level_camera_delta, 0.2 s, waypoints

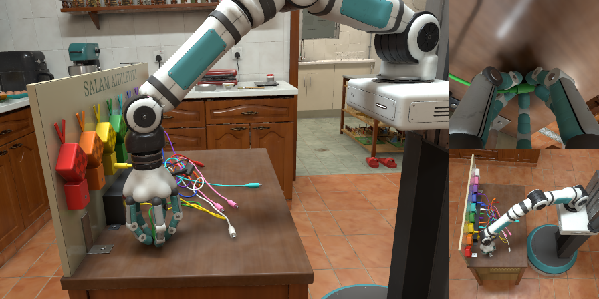R -156 368 638, 2 100 -4, -20 -4 -98, 24, tips 0 -18 146, 17 -5 147, 15 20 147, -10 14 147, -16 -6 147. Base. Camera 1184, -1 28 96, 100 4 0

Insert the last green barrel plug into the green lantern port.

R500494500500500500495t500504500i495501500m500500500r503496500l505502500 B500500500
